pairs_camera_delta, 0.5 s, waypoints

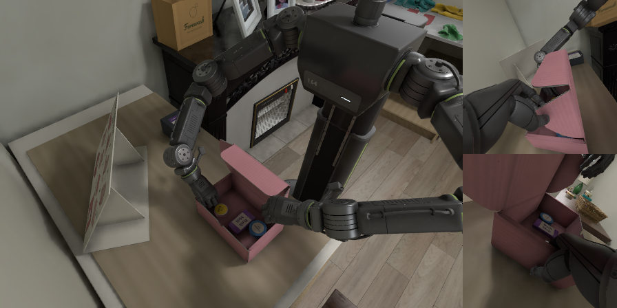R -65 151 944, 12 57 81, 68 55 -49, 4, tips 13 29 105, 19 45 105, 4 46 105, -10 46 103, -24 45 92. L 117 145 727, -8 34 93, 94 34 -4, 11, tips 12 -27 104, 18 -51 105, 2 -50 104, -11 -48 102, -24 -49 92. Base. Camera 824, 2 -68 -73

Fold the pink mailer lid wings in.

R: position x=+0 y=+1 z=+2 rotation rx=+0.4 ry=+0.7 rz=+0.0 grip=-4 thumb thumb_x=+3 thumb_y=+31 thumb_z=-16 index index_x=-2 index_y=-11 index_z=-4 middle middle_x=+1 middle_y=-8 middle_z=-4 ring ring_x=+0 ring_y=-5 ring_z=-2 little little_x=+2 little_y=-4 little_z=-1 | L: position x=-21 y=-6 z=+3 rotation rx=-2.9 ry=-13.3 rz=-16.0 grip=+23 thumb thumb_x=+1 thumb_y=+13 thumb_z=+0 index index_x=+0 index_y=-8 index_z=+0 middle middle_x=+2 middle_y=-9 middle_z=+1 ring ring_x=+0 ring_y=-11 ring_z=+0 little little_x=+0 little_y=-12 little_z=+0 | base forward=+0 left=+0 turn_left=+0.0
